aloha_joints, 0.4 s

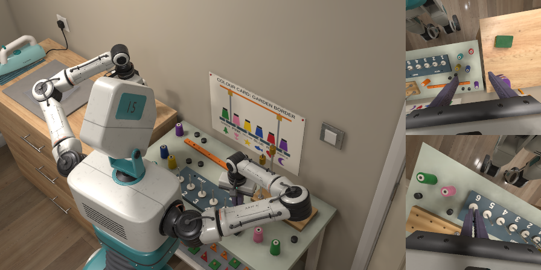R joints 107 51 -116 124 91 -73 58, 368 -205 96, 0 0 -100, -21 98 0, 6. L joints 125 58 -100 100 109 -103 34, 442 310 326, 9 -1 -100, 14 99 0, 90. Torso joints 364. Base. Camera -547 -761 1554, 57 43 -70, 56 -83 -6
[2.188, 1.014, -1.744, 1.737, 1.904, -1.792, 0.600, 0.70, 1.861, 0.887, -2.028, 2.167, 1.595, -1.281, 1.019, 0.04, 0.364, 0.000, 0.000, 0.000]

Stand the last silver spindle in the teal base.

[2.188, 1.013, -1.744, 1.736, 1.904, -1.792, 0.600, 0.70, 1.847, 0.885, -2.033, 2.164, 1.578, -1.270, 1.022, 0.00, 0.364, 0.000, 0.000, 0.000]
